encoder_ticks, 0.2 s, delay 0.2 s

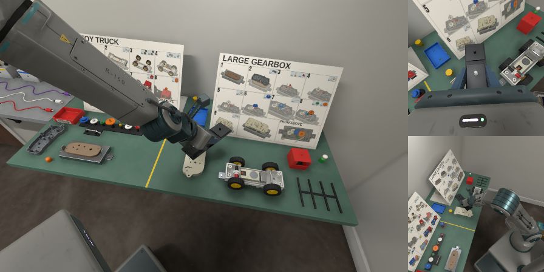R joints -61 35 -51 131 -24 -17 -125, 570 106 119, 69 -4 -72, -6 -100 -1, 43. Torso joints 500. Camera 266 -129 550, 51 42 -75, 67 -74 5
1358,2447,1470,3533,1770,1850,626,43,500

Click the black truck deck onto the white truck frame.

1329,2573,1417,3411,1949,2089,771,33,500
